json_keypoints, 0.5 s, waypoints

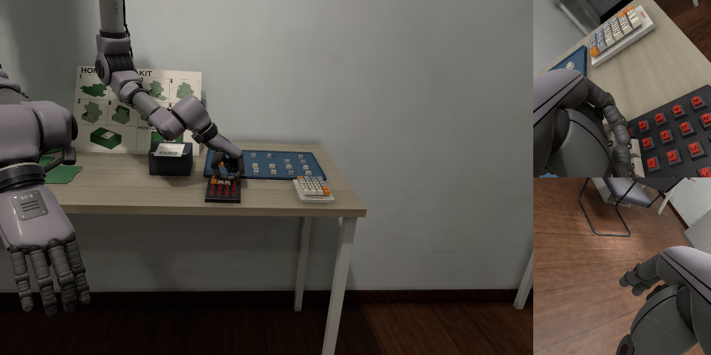R 611 -158 93, 0 0 -100, 100 0 0, 96, tips 15 -12 123, 26 105 124, 5 106 125, -16 106 122, -40 102 103. L 350 376 25, 0 0 -100, -50 -87 0, 0, tips 15 -38 109, 21 -50 110, 5 -43 75, -11 -40 66, -27 -38 59. Base. Camera 1139 -298 460, -64 67 -38, 70 71 6
{"right": {"points": [611.1, -158.3, 213.2, 553.1, -158.3, 93.2, 669.1, -158.3, 93.2], "thumb": [15.0, -12.0, 123.1], "index": [25.9, 105.4, 124.4], "middle": [5.0, 106.3, 125.3], "ring": [-16.1, 106.2, 121.7], "little": [-39.7, 102.0, 103.2]}, "left": {"points": [350.2, 375.1, 145.4, 344.8, 366.8, 25.4, 354.7, 384.2, 25.4], "thumb": [15.2, -38.1, 108.7], "index": [21.1, -50.3, 110.1], "middle": [5.0, -43.4, 74.6], "ring": [-11.3, -40.3, 66.2], "little": [-27.0, -37.6, 59.3]}, "base": [0.0, 0.0, 0.000]}

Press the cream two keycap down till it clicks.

{"left": {"points": [350.0, 374.9, 132.3, 344.7, 366.7, 12.3, 354.6, 384.1, 12.3], "thumb": [15.2, -43.1, 108.7], "index": [20.5, -49.5, 109.9], "middle": [5.0, -43.4, 74.7], "ring": [-11.4, -40.3, 65.7], "little": [-27.1, -37.6, 59.3]}, "base": [0.0, 0.1, 0.000]}
